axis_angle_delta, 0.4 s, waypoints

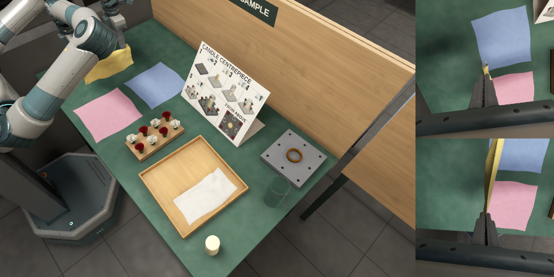R 427 27 227, -1 0 -100, -6 -100 0, 2. L 622 17 228, -1 -1 -100, -6 -100 1, 2. Base. Camera 216 -1050 1078, 36 40 -84, 75 -66 1

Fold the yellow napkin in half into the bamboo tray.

right position: 0.0 0.0 0.0; rotation: 0.75 0.63 -0.20 0.1; gripper: 0.0
left position: 0.0 0.0 0.0; rotation: 0.66 -0.75 -0.01 0.1; gripper: 0.0
base: -0.7 -9.1 0.0
